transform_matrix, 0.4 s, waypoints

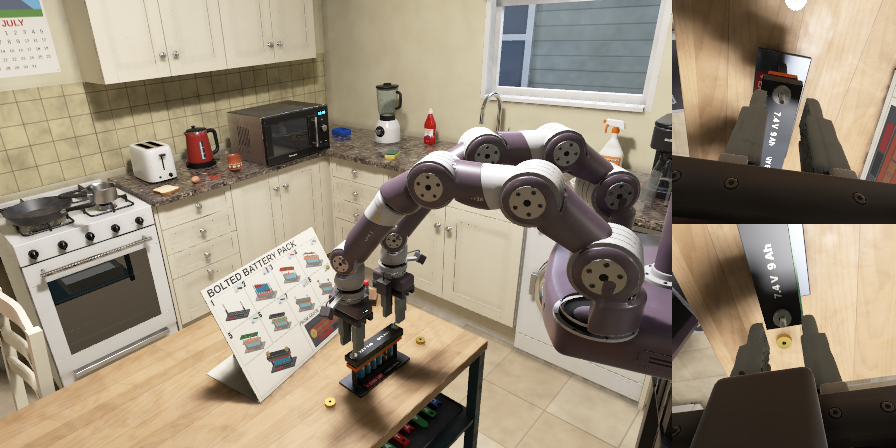R 488 33 135, -1 -1 -100, 95 -31 0, 31. L 537 177 135, 0 0 -100, 95 -32 0, 31. Base. Camera 117 982 831, 44 -80 -40, -89 -46 -5
right matrix: 0.314 0.950 -0.008 0.488 0.950 -0.314 -0.010 0.033 -0.011 -0.004 -1.000 0.135; gripper: 0.031
left matrix: 0.317 0.948 0.001 0.537 0.948 -0.317 0.002 0.177 0.002 0.000 -1.000 0.135; gripper: 0.031
base: 0.000 0.000 0.000

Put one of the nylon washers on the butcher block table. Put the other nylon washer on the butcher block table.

right matrix: 0.314 0.949 -0.009 0.487 0.949 -0.314 0.000 0.034 -0.003 -0.009 -1.000 0.104
left matrix: 0.317 0.948 -0.006 0.535 0.948 -0.317 -0.001 0.177 -0.003 -0.005 -1.000 0.105
